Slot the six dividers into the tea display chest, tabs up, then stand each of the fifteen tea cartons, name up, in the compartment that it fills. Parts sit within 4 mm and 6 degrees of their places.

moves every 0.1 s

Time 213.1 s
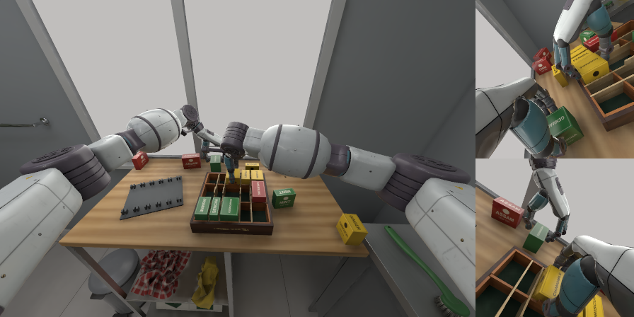C532 R493608389500600501503499600063t521515653i530599655m506599655e600562317 L470613423500600500400500492054t522479653i530405655m506404654e401559323 E502532

Rt499500500 Lt500496500i500501500m500505500
R500499500t500500499i500501500m500501500 Lt500502500m500505500
Rt500499500i500501500m500501500 Lt500495499i500505499m500501499
R500498500t500498500i500503500m500503500 Lt501487498i500510499m500503499
R500493500t500494500i500506500m500506500e500493501 Lt501482497i500512498m500504499
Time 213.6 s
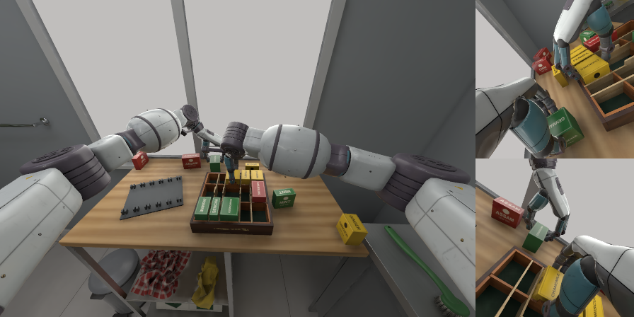C532 R493608389500600501503499600068t520513653i530601655m506602655e600562317 L470613423500600500400500492048t521477653i530409655m506408654e401559323 E502532

R501486500t501493500i500508500m500508500e501489501 L500499500
R507480503500501500500t501495500e503488500 L500494499t501483497i500512498m500506499
R516479506500504500500e507489498 L501486498
R532485513500507500500e516492493 L503472495
R547495518499510500500e523496489 L507459488
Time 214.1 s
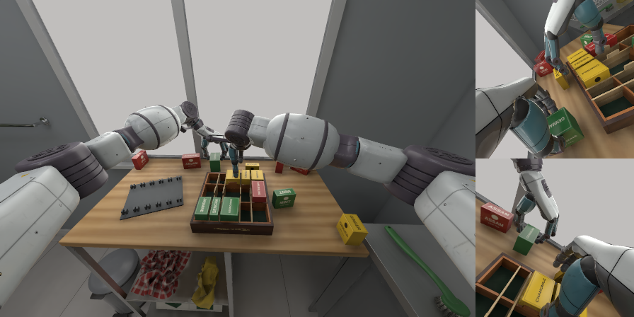C532 R500599392500600501508499600082t521507653i530609655m506609655e604556316 L471607422500600500400500492046t521476653i530410655m506409655e400557322 E502532

R559500522499513500500e526499487 L516452475e481477493
R563500523500514500500e526499486 L525455461500502500500e476479490
R563500524500515500500e524498486 L529466451e475486488
R563500525500515500500e521498487 L531481445500503500500e477494488
R563500525500514499500e518498488 L533493444499503500500e480499489
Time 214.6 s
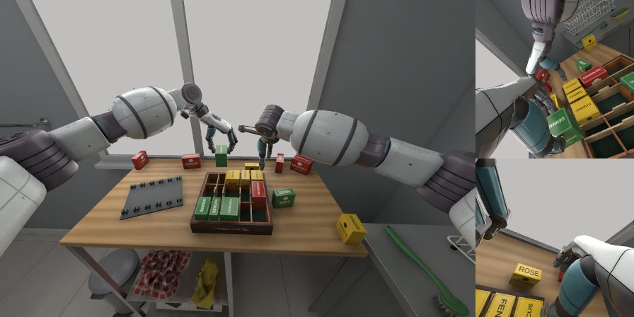C532 R533599405499600500533500594082t521507653i530609655m506609655e617556309 L483588402499600502400500495046t521476653i530410655m506409655e388548318 E502532

R563501525500514499500e516499489 L534499444499503499500e485501492
R563501525500514499500e513498491 L534501444499503499500e488501493
R563500525501515499500e511497492 L534501443e491501495
R562500524501515499500e508498494 L534501443499502499500e495500497
R561500524501514500500e506498496 L534501443499503499500e499499499
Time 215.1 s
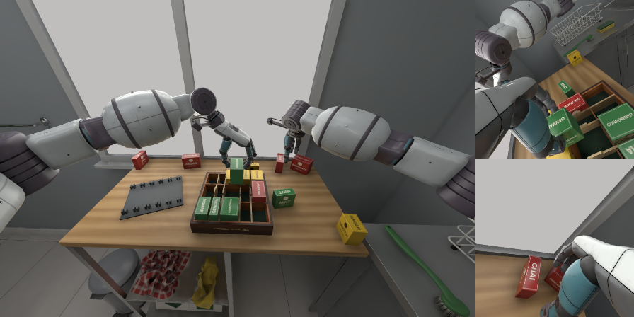C532 R566599418500600500557501582082t521507653i530609655m506609655e623555305 L501588371499600501400499499046t521476653i530410655m506409655e382548314 E502532

R552503521500511500500e503499498 L534502444499503499500e502499501
R540507516500509499500e501501499 L533505445499503499500e505500503
R522511510501505499500 L530504451499503500500e508499505
R509512504501502499500 L525503459e508499505
R502508501501501499500 L516502473499501499500e505500503
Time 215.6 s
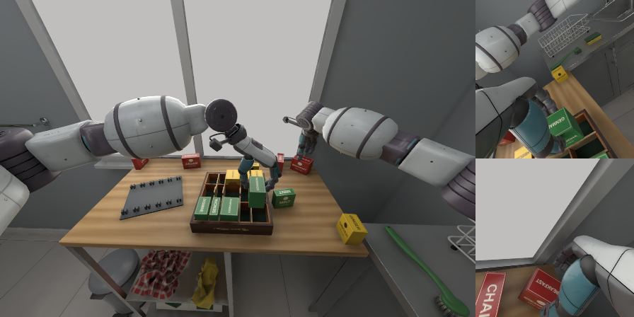C532 R585603425499600499567501574082t521507653i530609655m506610655e624555304 L517589344499600501400499503046t521476653i530410655m506409655e384546315 E502532

L508502486499501499500
hold
hold
hold
hold
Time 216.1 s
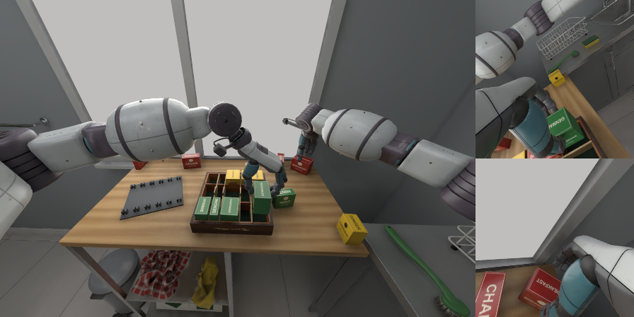C532 R585604425500600500568500574082t521507653i530609655m506610655e624556304 L519590341500600500400500504046t521476653i530410655m506409655e385546316 E502532

L501502500
L501504500500499499500t503483497
L501505500
L500505500
L500508500
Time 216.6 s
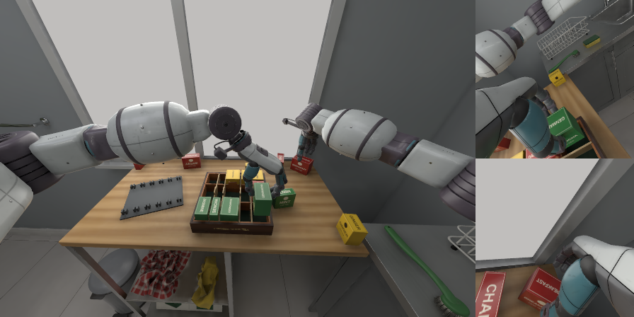C532 R585604425500600500568500574082t521507653i530609655m506610655e624556304 L520592341501600500400501503046t522476653i530409655m506409655e385548316 E502532

L500512500
L500515500
L500515500
L500512500
L500509500e498502499
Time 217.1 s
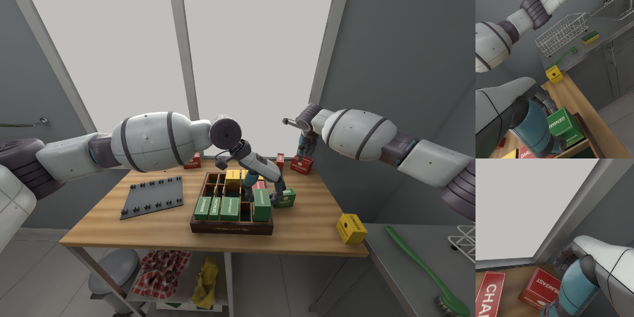C532 R585604425500600500568500574082t521507653i530609655m506610655e624556304 L520599341501600500400501503046t522476653i530409655m506409655e385552315 E502532

L500510500e498501499
L500511500
L500517500
L500521500t500483497i499512498
L499519500
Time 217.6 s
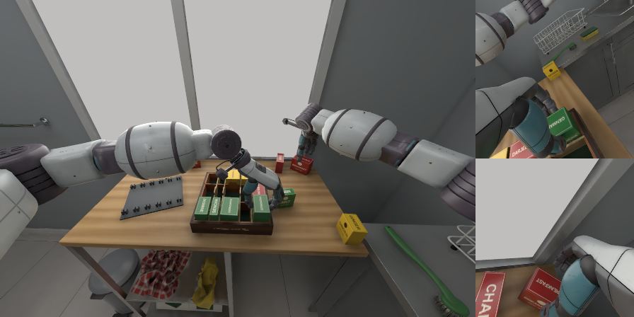C532 R585604425500600500568500574082t521507653i530609655m506610655e624556304 L520607341501600500400501503046t522476653i530409655m506409655e385555315 E502532

L499512500
L500506500
hold
hold
hold
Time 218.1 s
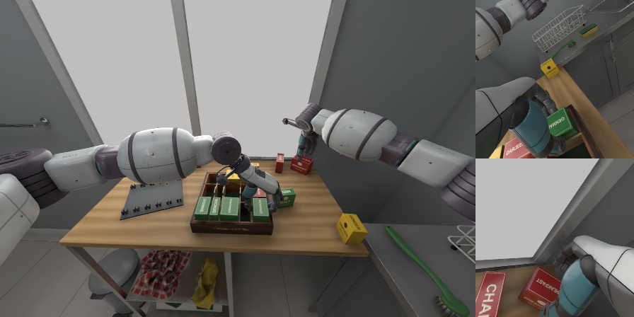C532 R585604425500600500568500574082t521507653i530609655m506610655e624556304 L520610341501600500400501503046t521476653i530410655m506409655e384557315 E502532

R499504501t500505500i500497500m500496499
R498509501t500507500i500495500m500495499
R498514501i500495500m500495500
R499515501t500502500i500499500m500499500
R500512500t500506500i500496500m500498500
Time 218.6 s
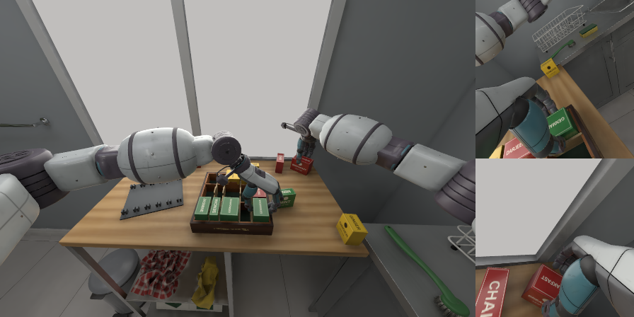C532 R584610426500600500568500574071t521513653i530605655m506604654e623558304 L520610341501600500400501503046t521476653i530410655m506409655e384557315 E502532

R500508500t500500501i500499500m500499500
Rt500504500i500496500m500498500
Rt500498500i500501500m500499500
Ri500501500
Ri500501500
Rt500502500i500498500m500498500 Lt501487498i500509498m500504499
Rt500506500i500494500m500495500 L500501500t500496500i500503500m500501500
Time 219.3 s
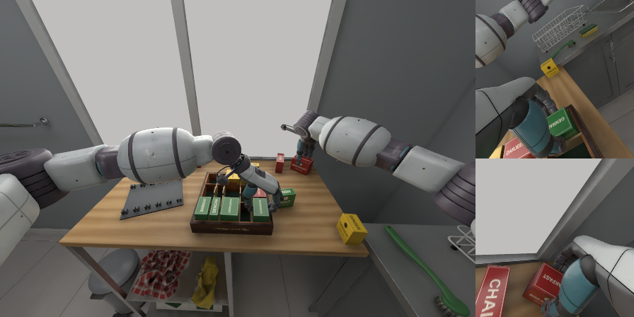C532 R584611426500600500568500574066t521515653i530602655m506602654e623559304 L520610341501600500400501503047t521476653i530410655m506409655e384557315 E502532

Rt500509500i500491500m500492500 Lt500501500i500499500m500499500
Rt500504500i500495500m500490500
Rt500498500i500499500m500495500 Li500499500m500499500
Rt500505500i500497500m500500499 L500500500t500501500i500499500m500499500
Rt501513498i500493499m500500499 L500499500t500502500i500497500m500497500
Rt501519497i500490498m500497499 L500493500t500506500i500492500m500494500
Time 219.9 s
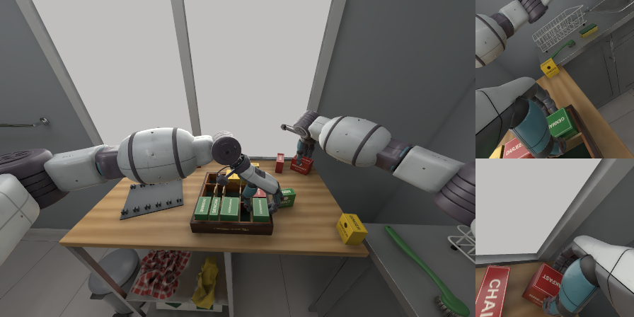C532 R584611426500600500568500574056t521519653i530596655m506596654e623559304 L520610341501600500400501503052t521479653i530407655m505406655e384557315 E502532

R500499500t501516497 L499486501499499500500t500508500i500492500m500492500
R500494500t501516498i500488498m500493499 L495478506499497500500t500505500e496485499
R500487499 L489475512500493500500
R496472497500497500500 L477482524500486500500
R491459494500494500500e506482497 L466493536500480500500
